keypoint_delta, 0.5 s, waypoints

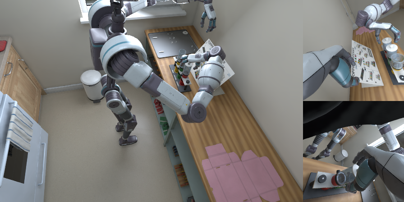R 351 930 975, -9 93 35, -96 -17 21, 84, tips 22 6 153, 30 110 155, 6 110 155. L 485 781 1258, 0 100 0, -55 1 84, 46, tips 22 -25 153, 30 -91 155, 6 -91 154. Base. Camera 2012, 6 83 56, 100 -7 0

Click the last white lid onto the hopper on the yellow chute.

R515411489506502489500501503t500500500i500500500m500500500 L500500500502500496497500504t500500500 B500500500
